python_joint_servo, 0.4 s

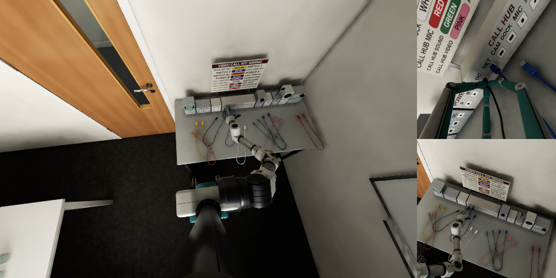R joints 25 38 -58 73 -36 -24 -84, 731 -260 50, 89 6 -46, -46 -2 -89, 3, tips 0 -5 198, 7 6 198, -9 5 199. Torso joints 484. Base. Camera 28 -16 1203, 36 -4 -93, -13 -99 0
arm.servo_j([0.433, 0.667, -1.018, 1.267, -0.634, -0.418, -1.463])
arm.gripper.move(0.003)
arm.move_thumb(0.000, -0.005, 0.198)
arm.move_index(0.007, 0.006, 0.198)
arm.move_middle(-0.009, 0.005, 0.199)
torso.move(0.484)
base.move(0.000, 0.000, 0.000)

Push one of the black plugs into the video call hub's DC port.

arm.servo_j([0.451, 0.651, -1.015, 1.236, -0.636, -0.403, -1.462])
arm.gripper.move(0.000)
arm.move_thumb(0.000, -0.004, 0.197)
arm.move_index(0.001, 0.000, 0.196)
arm.move_middle(0.000, 0.001, 0.196)
